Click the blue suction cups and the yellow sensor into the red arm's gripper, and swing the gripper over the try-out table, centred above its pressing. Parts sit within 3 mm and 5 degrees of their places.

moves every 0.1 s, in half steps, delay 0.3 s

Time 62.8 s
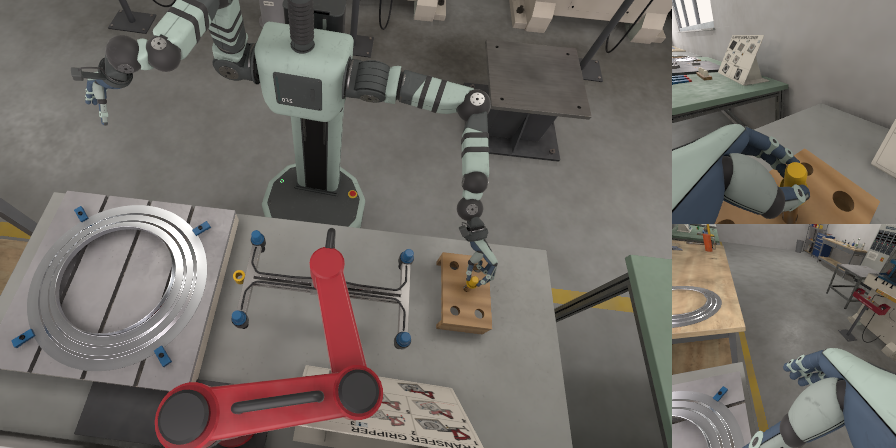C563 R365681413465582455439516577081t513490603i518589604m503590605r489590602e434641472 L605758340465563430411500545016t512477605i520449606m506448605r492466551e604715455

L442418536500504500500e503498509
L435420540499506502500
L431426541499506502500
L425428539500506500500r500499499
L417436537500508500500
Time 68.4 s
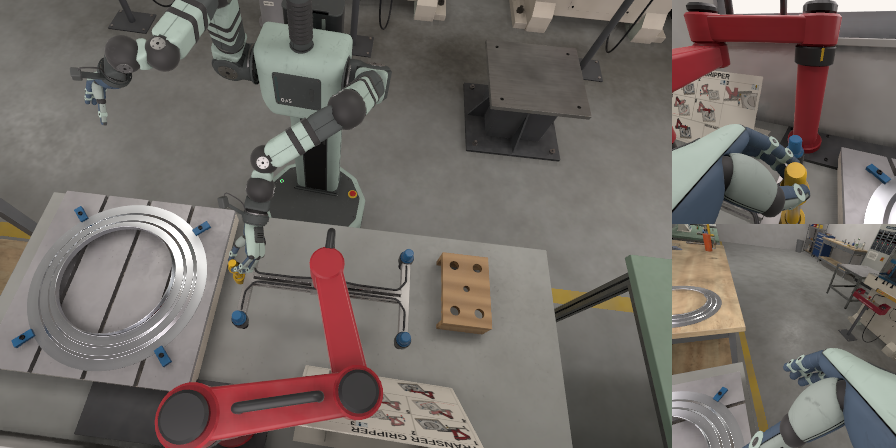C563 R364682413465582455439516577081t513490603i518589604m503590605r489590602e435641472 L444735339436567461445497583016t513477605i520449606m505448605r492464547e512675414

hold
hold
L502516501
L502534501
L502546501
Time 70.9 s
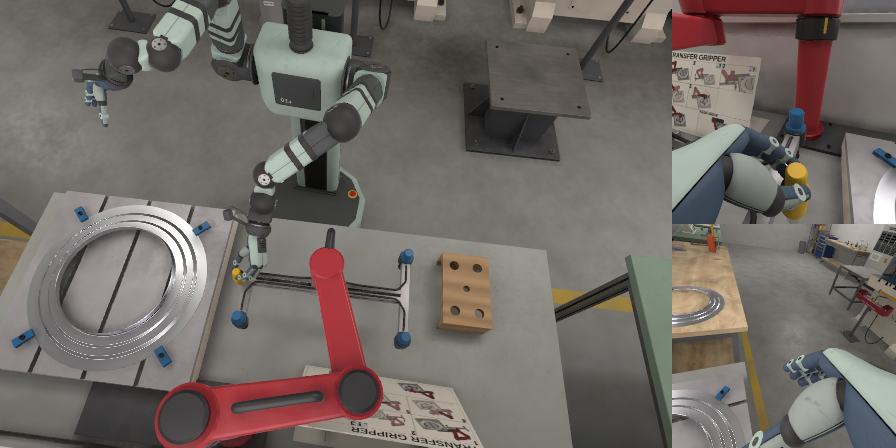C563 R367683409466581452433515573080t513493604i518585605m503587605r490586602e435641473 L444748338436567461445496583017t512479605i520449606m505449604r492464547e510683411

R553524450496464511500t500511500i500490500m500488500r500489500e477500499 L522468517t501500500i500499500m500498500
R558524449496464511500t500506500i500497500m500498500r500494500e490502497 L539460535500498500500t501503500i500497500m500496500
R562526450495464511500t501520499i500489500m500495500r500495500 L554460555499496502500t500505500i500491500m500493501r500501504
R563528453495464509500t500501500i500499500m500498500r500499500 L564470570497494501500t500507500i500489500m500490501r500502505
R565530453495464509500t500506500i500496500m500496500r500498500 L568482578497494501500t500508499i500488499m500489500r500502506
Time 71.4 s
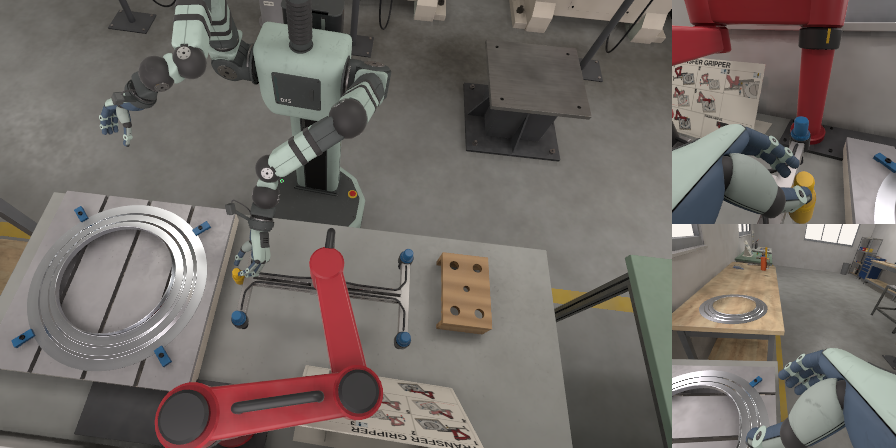C563 R380689397474577442414508550054t513506604i518572605m503573605r490573602e425640476 L448742342437566460444497583021t513480605i520447606m505446604r492464547e515677412

R569532453494464506500t499494500i500502500 L569488580500494500500t500509499i500489499m500489500r500501504
R571532453492464506500 L570490578500494500500t500505500r500500503
R574532456492464506500t500496500 L576488572497492501500t500502500i500496500r500500502
R578532457492464504500 L583488562497492501500
R582532461491464501500 L593490546499492502500
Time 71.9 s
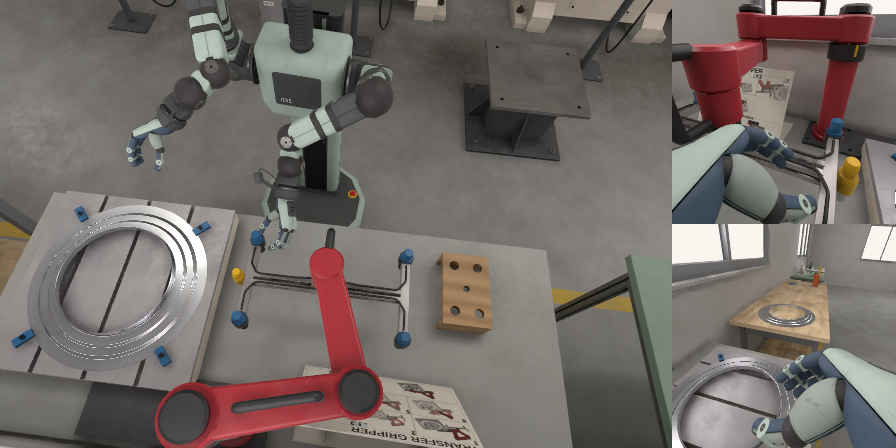C563 R398697383490572431402503518046t512511604i518569606m503570605r490570602e426641473 L467736362438565456440497580047t513491605i520431605m505432605r492466554e529665417

R583534463491464501500 L600490529500490500500
R586534466489464501500 L603490511498490499500
R587534471489464501500 L605492499497492501500e607514519
R590532474490464499500 L605492493497492501500e619530521
R593532477489464496500 L605490491497490501500e620538531
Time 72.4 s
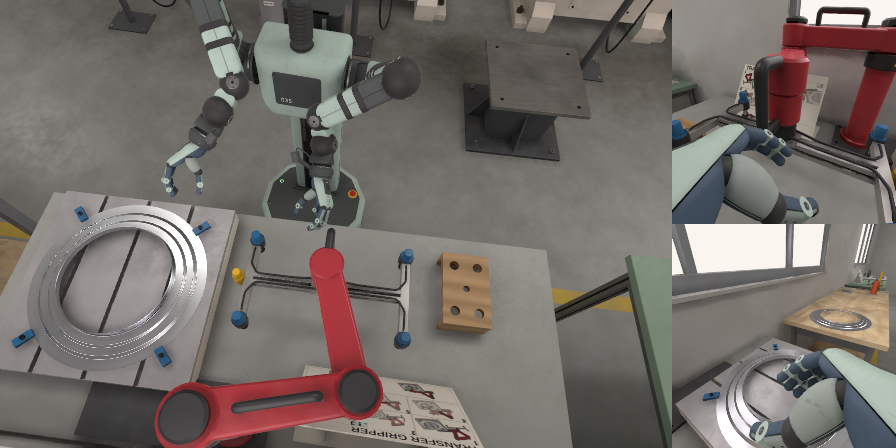C563 R421707371513566426401501484048t513509604i518570606m503570605r490570602e428642468 L492733371441563449434498575048t513491605i520430605m505431605r492466555e546659424

R591532483489464495500 L605488493498490499500e621548542
R592532487489464495500 L602488496498492499500
R593530489489464495500 L603486499497490501500
R594528494488464492500 L604484503497490501500
R595526498488466490500 L600484508496490501500e594616569
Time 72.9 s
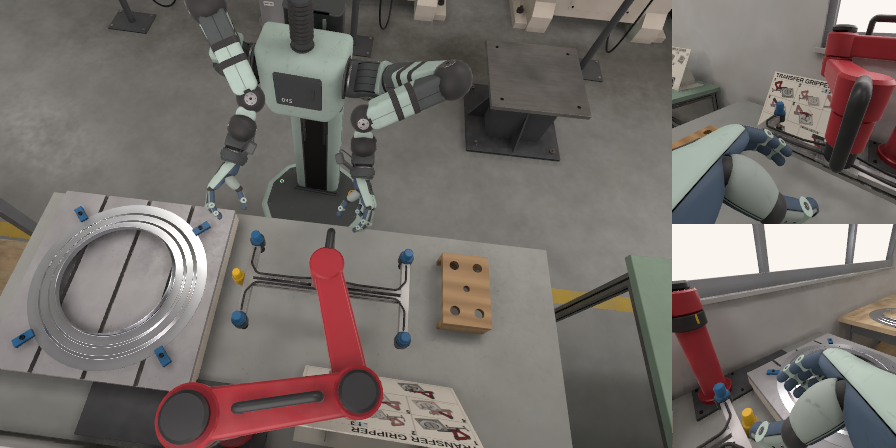C563 R447715365539558429412500452048t513509604i518570606m503570605r490570602e431646460 L521730369445561444428499569048t513491605i520430605m505431605r492466555e580671435

R596526501489466488500 L596482513496490501500e576642559
R596524501489466488500 L600480517497490501500
R595522498489468488500 L601480519497490501500
R593518489492474491500 L594478521497490501500e515598551
R586512479494482494500e516542455 L586480521497490501500e508566549
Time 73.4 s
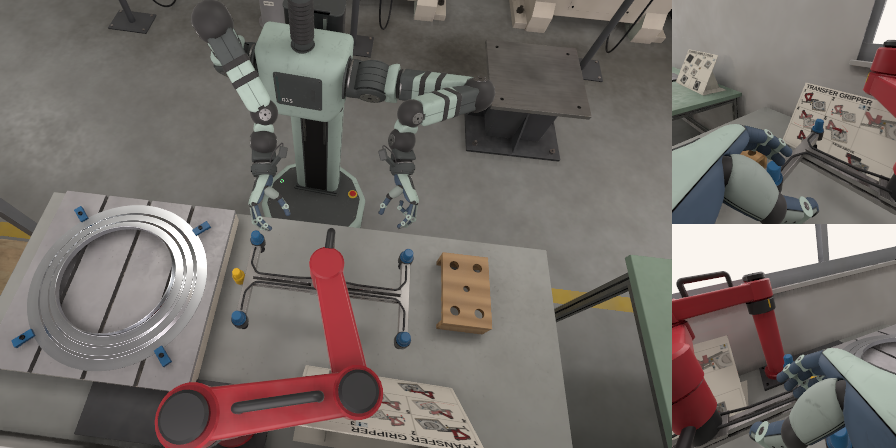C563 R478723364567545442434501424048t513509604i518570606m503570605r490570602e434652451 L551725371450559437422500562048t513491605i520430605m505431605r492466555e603703453

R566506477e511540459 L567486519498492499500e504538541
R540502479e507530471 L544488512498494499500e502522528
R518500491500498500500 L521492507
R503498499
hold
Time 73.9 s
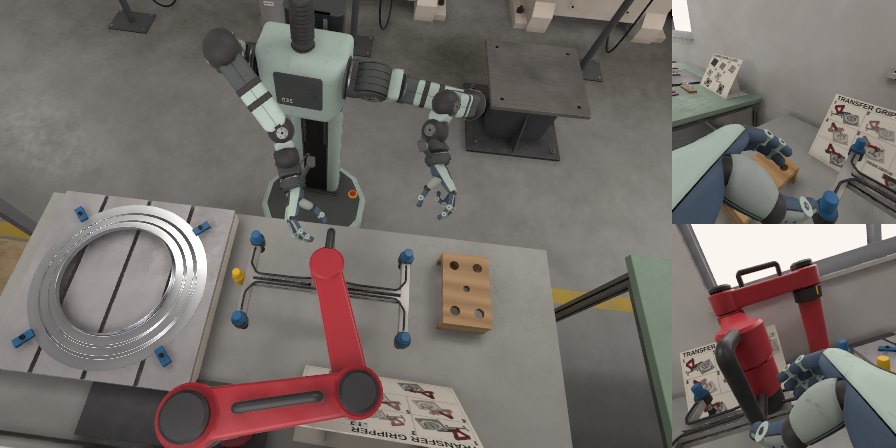C563 R496726358575541448443500418048t513509604i518570606m503570605r490570602e438661441 L569721374453557432418500557048t513491605i520430605m505431605r492466555e605721465

hold
hold
hold
R497496503 L495496503
R494496505
hold
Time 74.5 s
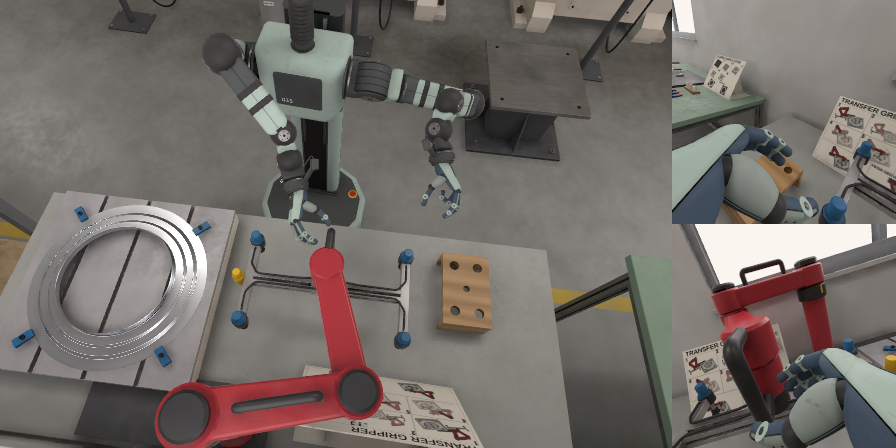C563 R497726358575541449444500417048t513509604i518570606m503570605r490570602e438662441 L570721374454557432418500557048t513491605i520430605m505431605r492466555e605721465

L497498503
R499498504 L497498503
hold
R503498499t500503500i500498500m500497500r500497500
R514500490t500505500i500495500m500495500r500495500
R530500478t500505500m500495500r500495500e510530476
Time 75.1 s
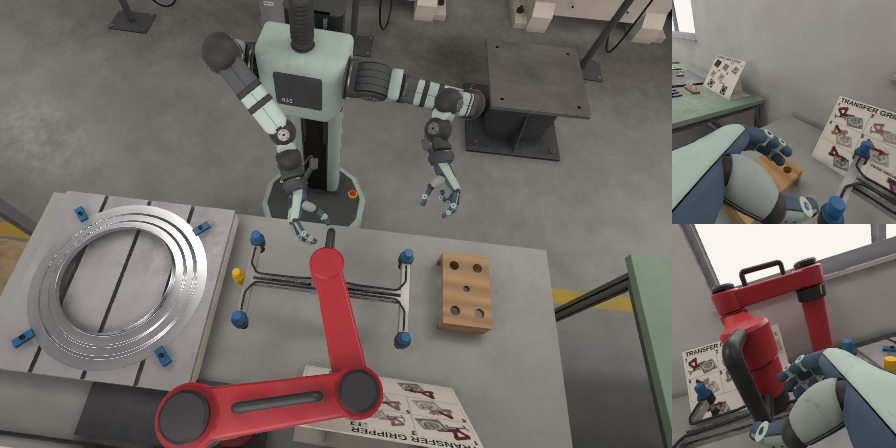C563 R496725358575541449444500417048t513509604i518570606m503570605r490570602e438661441 L570721374454557432418500557048t513491605i520430605m505431605r492466555e605721465

R546500466501502498500t500505500i500495500m500495500r500495500e508548463
R547500462t500504500i500495500m500495500r500495500e510554461
R537500470t500504500i500494500m500495500r500495500e510548469
R522498482t500504500i500494500m500495500r500495500e506534481
Rt500504500i500494500m500495500r500495500e503518490
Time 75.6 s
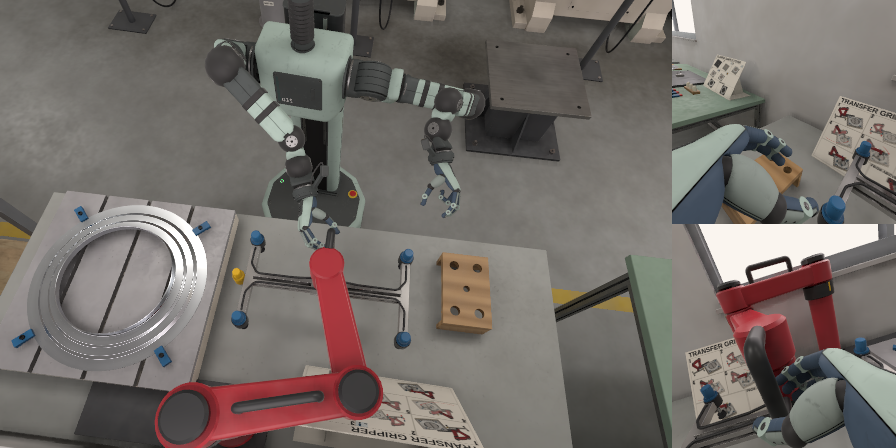C563 R505726351575541448443501418036t513515605i518563606m503563605r490564602e440670435 L570721374454557432418500557048t513491605i520430605m505431605r492466555e605721465

Rt500504500i500494500m500495500r500495500
Rt500504500i500494500m500495500r500495500
Rt500504500i500494500m500495500r500495500
Rt500505500i500494500m500495500r500495500
R494500505t500505500i500494500m500495500r500495500
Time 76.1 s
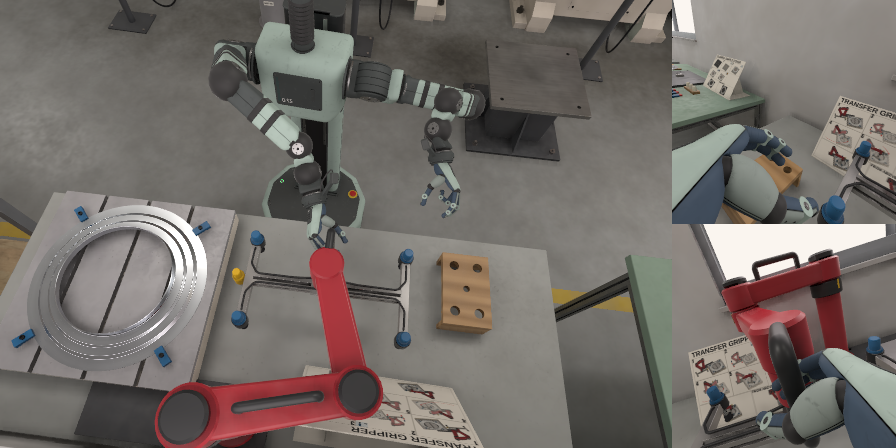C563 R508726348575541448443501418021t513521605i518554606m503555605r490555602e440674432 L570721374454557432418500557048t513491605i520430605m505431605r492466555e605721465

R486498510t500505500i500493500m500495500r500495500
R478496518500502500500t500505500i500493500m500494500r500495500
R470498522t499505500m500494500r500494500
R464500527500502500500t499505500i500497499m500494500r500498499
R456498532500504500500t500501499i500494498m500499499r500496498
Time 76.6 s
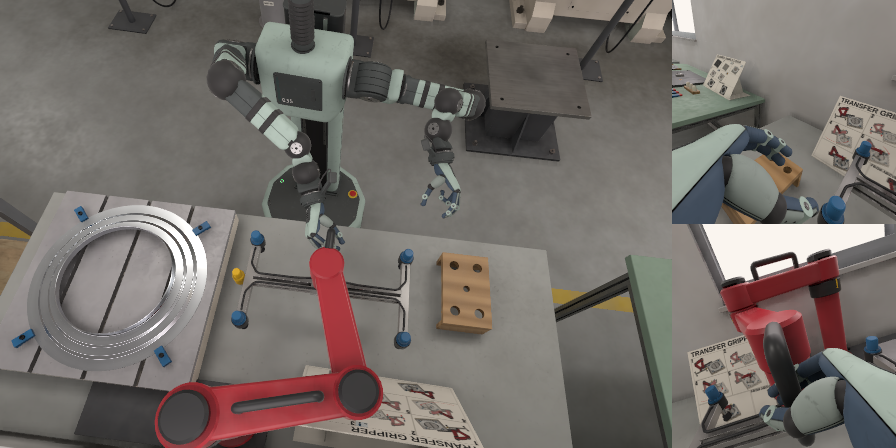C563 R505726350575541447442501418007t513528605i518547607m503547606r489551604e438672433 L570721374454557432418500557048t513491605i520430605m505431605r492466555e605721465

R449498536t500506498i499492498m500499499r500495498
R440498538500502500500t501510496i499491497m500498498e468474515
R434498538500504500500t501512496i499489496m500497498r501494498e465472518
R429498539e456476520
R422498536500504500500t501509497r501494498e445480521
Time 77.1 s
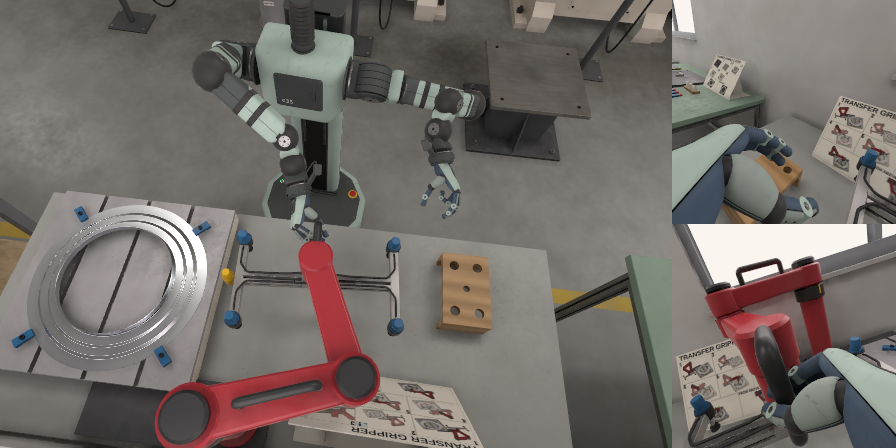C563 R494726356574540446441500420003t513530604i518546606m503545605r489550604e430667436 L569721374454557432418500557048t513491605i520430605m505431605r492466555e605721465

R412498533500504500500
R404498531500506500500
R399498529500506500500
R398498525500504500500
R397498520500504500500
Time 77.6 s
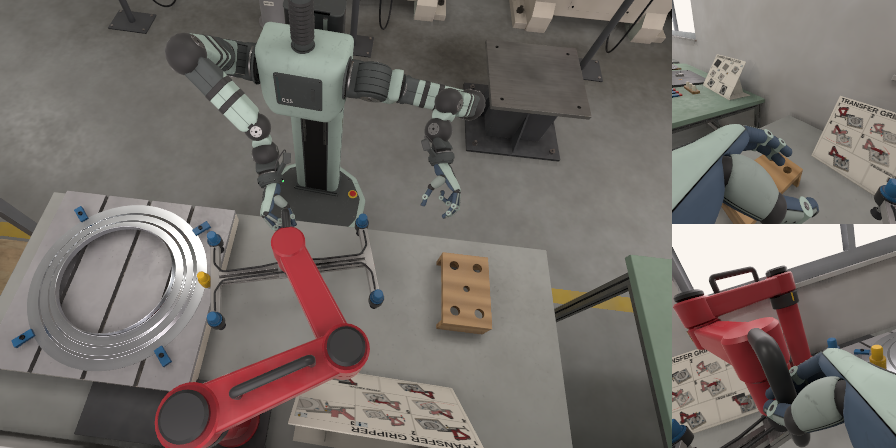C563 R470726364571540442437501423000t513532603i519544606m503543604r489549603e414661442 L570721374454557432418500557048t513491605i520430605m505431605r492466555e605721465

R396496518499506502500i498492497r501494498
R395496515499506502500
R395496513500506500500
R394496511500506500500
R395496509500506500500
